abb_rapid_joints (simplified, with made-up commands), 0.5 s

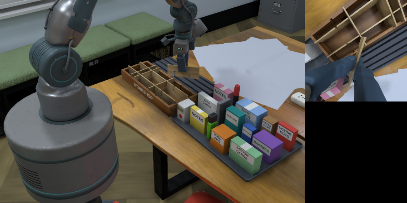R joints 19 32 113 1 33 51, 507 -164 877, 3 0 -100, 94 33 3, 3. Torso joints 162. Base. Camera -513 -756 1556, 66 48 -58, 57 -82 -3
MoveAbsJ [19.2,31.9,113.3,0.5,33.0,51.0], v10, fine, tool0;
g_MoveTo 2.6;
Set_torso [161.9];
Set_base [0.0,0.0,0.0];

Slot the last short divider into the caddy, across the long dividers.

MoveAbsJ [19.1,28.4,120.1,0.8,28.7,29.5], v80, fine, tool0;
g_MoveTo 0.0;
Set_base [0.1,-0.1,0.0];
